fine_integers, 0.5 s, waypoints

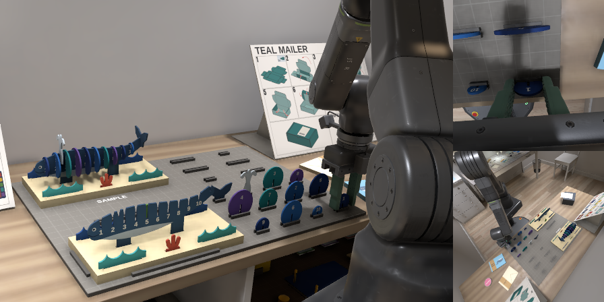R 361 -328 29, 0 0 -100, -16 -99 0, 37. Base. Camera -161 562 487, 65 -67 -35, -69 -72 9
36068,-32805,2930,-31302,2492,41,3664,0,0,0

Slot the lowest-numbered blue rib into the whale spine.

36751,-30038,9325,-31399,27,14,3064,-6,11,-1
